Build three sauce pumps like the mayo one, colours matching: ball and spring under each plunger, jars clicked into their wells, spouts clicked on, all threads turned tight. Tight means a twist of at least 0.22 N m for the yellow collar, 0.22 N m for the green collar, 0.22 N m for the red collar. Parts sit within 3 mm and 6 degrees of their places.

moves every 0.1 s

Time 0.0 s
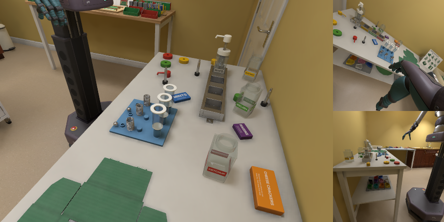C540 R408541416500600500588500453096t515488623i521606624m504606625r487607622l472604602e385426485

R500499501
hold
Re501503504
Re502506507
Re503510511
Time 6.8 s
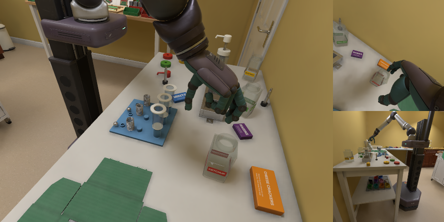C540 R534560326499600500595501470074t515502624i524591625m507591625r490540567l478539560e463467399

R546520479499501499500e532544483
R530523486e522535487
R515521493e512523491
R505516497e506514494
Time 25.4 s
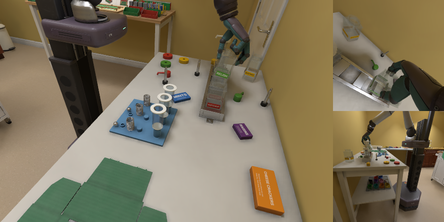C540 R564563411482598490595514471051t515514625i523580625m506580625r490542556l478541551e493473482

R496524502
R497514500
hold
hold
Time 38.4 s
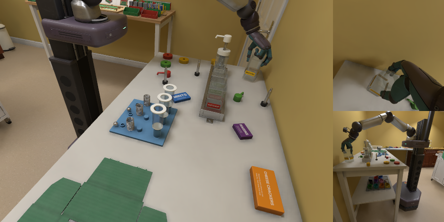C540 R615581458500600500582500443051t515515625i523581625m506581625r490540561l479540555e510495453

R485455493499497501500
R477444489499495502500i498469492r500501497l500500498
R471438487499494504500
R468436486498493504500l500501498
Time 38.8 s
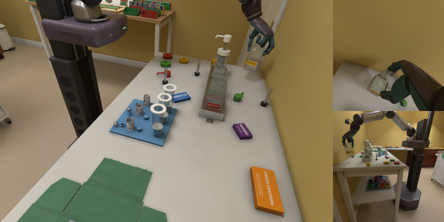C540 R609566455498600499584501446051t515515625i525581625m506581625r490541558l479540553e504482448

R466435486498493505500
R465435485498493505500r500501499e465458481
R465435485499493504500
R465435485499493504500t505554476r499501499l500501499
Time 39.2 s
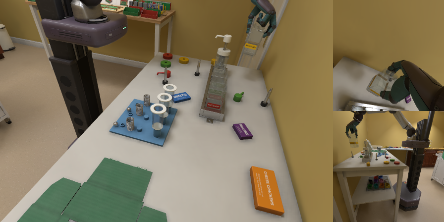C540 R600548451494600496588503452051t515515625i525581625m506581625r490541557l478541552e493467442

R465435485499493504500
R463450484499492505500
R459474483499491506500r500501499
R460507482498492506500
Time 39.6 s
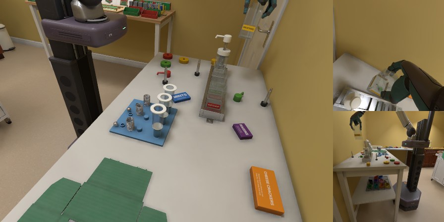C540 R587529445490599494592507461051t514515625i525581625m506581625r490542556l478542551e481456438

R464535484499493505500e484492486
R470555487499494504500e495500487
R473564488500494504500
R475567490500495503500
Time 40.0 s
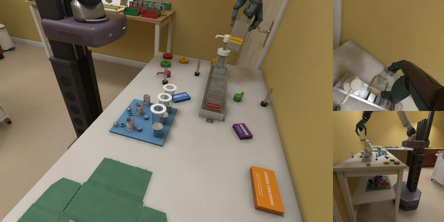C540 R577543440485598491594512468051t514515625i525581625m506581625r490543556l478542551e477454434

R476567490500495503500
R480561492
R486551495499497502500
R492538497
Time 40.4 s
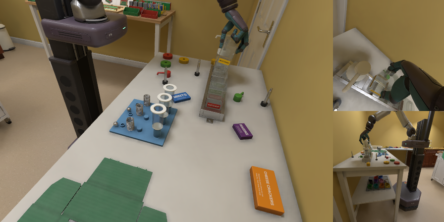C540 R571563437482598490595514472051t514515625i525581625m506581625r490543556l478542551e481458432

R496525499t508554476r500501500e511510498
R497515499500500500500
hold
hold
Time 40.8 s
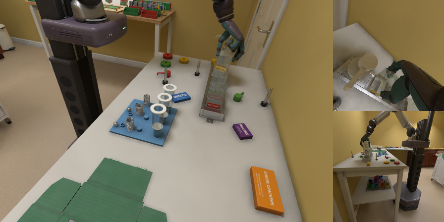C540 R570570436482598490595515473051t515515625i525581625m506581625r490543556l478542551e483460432

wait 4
R500499500
hold
hold
hold
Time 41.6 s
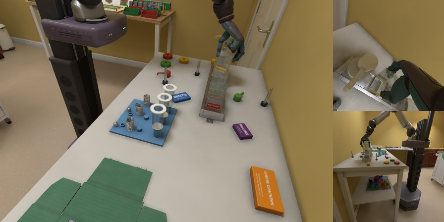C540 R570570436482598490595515473051t515515625i525581625m506581625r490543556l478542551e484460432

hold
R498502499501499500500
R498506498
R498507498501499501500
R499506500
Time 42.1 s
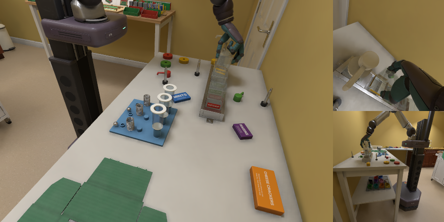C540 R570572436481598490595515474051t515515625i525581625m506581625r490543556l478542551e484461431

R501503504
R502502507
R505501506
R506501503
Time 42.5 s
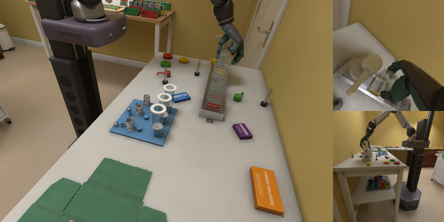C540 R571573438481598490595516474051t515515625i525581625m506581625r490543556l478542551e486462432

R505502500
R503503499501500499500
R498504498502500497500
R494505496503500494500
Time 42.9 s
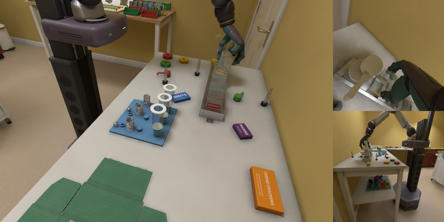C540 R572574437482598491595515474051t514514625i525580625m506580625r490543556l478542551e487463432

R489505494504500490500
R486505492506500487500
R485505491506500486500
R485505491506500488500
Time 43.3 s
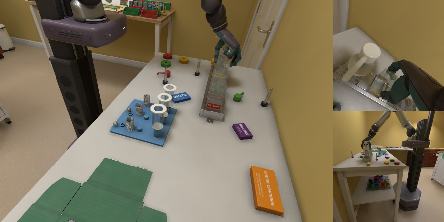C540 R569577435494600497597505474051t515514625i525580625m506580625r490543556l478542551e484460434

R489504494505500492500
R493501497
hold
R497499499
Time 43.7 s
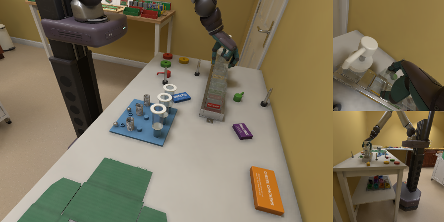C540 R567577434499600501597501475051t515514625i525580625m506580625r490543556l478542551e483458439

hold
hold
R499505500
R499511500
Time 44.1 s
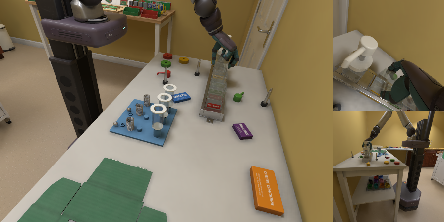C540 R567578434499600501597501475051t515514625i525580625m506580625r490543556l478542551e483458440

R498514500
R497513500
R496511500
R495511500
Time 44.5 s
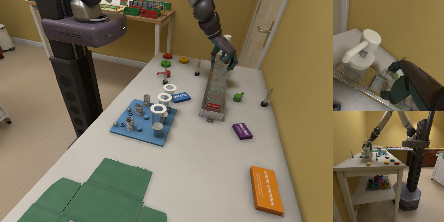C540 R567581434500600501597500475051t515515624i525581625m506580625r490543556l478542551e487459449

R495514500
R495516499
hold
hold
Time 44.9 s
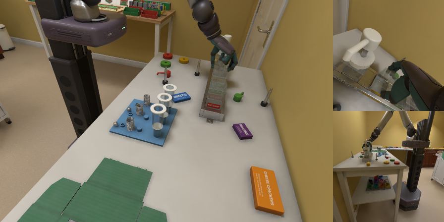C540 R567582434501600501597499475051t515516624i525582625m506582625r490543556l478542551e489461457

hold
hold
R495515500
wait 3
R496511500
R497506500
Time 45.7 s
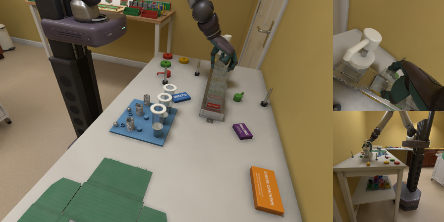C540 R566582434501600501597499474051t515516624i525582625m506582625r490543556l478542551e488461457

R497503500
R499498500e490496457
R500496500e490497460
Re493498471
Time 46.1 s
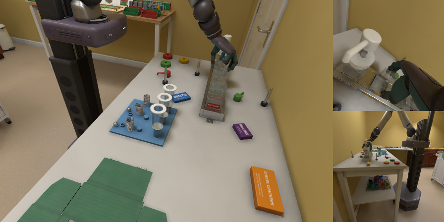C540 R567581434499600501597501474051t515516624i525582625m506582625r490543556l478542551e486459446

R499496500
hold
hold
hold
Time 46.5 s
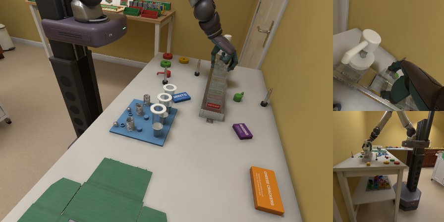C540 R567581434499600501597501475051t515515624i525581625m506581625r490543556l478542551e486459444

Rt502530493i498484498m500485497
R499495500t500501500i500501500m500500501
R498489500t500498500i500502500m500502500
R498482500t500497499i500504500m500504499
R497479499t501488499i500510500m500511499r500499502l500499501
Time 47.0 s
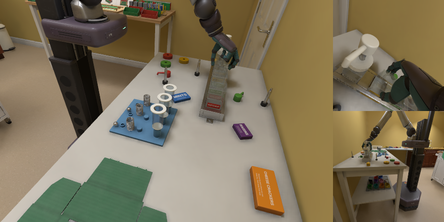C540 R567578434500600501597500475057t515511624i525583625m506583625r490543556l478542551e483458441

R497481499t501484499i500513500m500514500r500496504l501498505
R498487500t501490500i499507500m500507500r500499505l500499504
R498492500t500498500i499500500m500499500r500499503l501498504
Rt500503500r500501505l501499504
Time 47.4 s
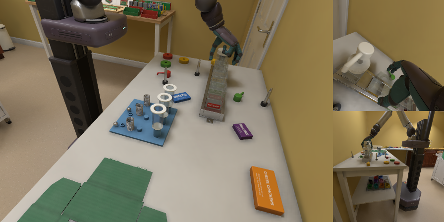C540 R567573434500600501597501474081t515498624i524594625m506594625r490541560l478540555e480456435

Rt500503500m500498500l501499504
Ri500499500
Rr500500502
Rl500500501
R498499500t500507500i500495500m500495500r500499502
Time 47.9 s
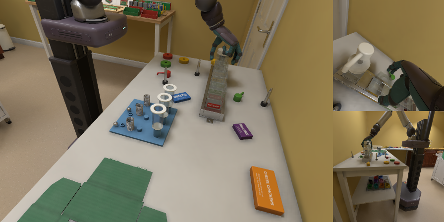C540 R567573434499600501597501475074t515502624i524591625m506591625r490541565l479539559e479456435

R497492498r500499501
R494484494t500507500i500495500m500495500
R484478483500502500500t500504500i500495500m500495500
R473477471500503500500t500511500i500495500m500495500r500500499l500500499
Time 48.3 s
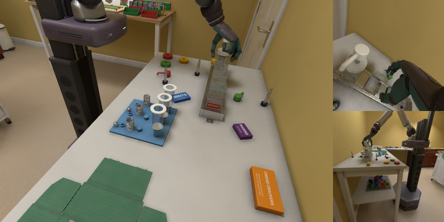C540 R565569432499600501597501474061t515509624i524585625m506586625r490540566l479539560e476454432

R462483460500504500500t500502500i500497500m500497500r499500500l500501500
R456489453500504500500t500515499i500493500m500493499r500500499l500501499e464486483
R452495450500505500500t499496500i500501500m500501500r500500501l501500500e466489483
R451498449500505500500i500501500e466491482
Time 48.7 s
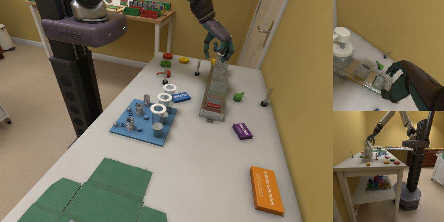C540 R553565418500600501595501470045t515519624i524579625m506580625r490540565l478539559e465449427

R451500449500505500500i500503500m500503501e466494481
R451500448500505500500i500501500e465496478
R451500448500505500500e462499475
R451500448500505500500e458501472
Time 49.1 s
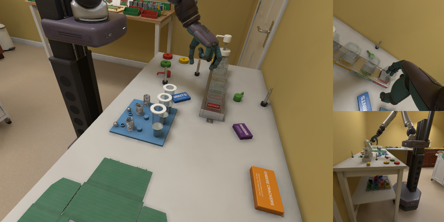C540 R537565398500600501593501464057t514511624i524582625m506583626r490540566l479539559e454447420

R451500449499505500500e455505470
R451500449499505500500e451508468
R451501449500505500500e448511468
R451501448500505500500e445515468
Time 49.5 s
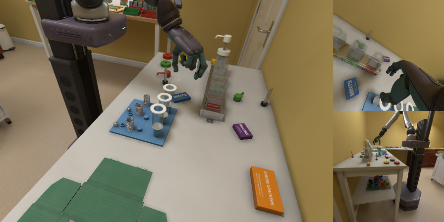C540 R522565381500600500591500458057t514511624i524582625m506583626r490540566l479539559e439449409

R452500449500505499500e443518471
R454501452500505499500e445520475
R464508463e463517481
R475515476500503500500e485512486
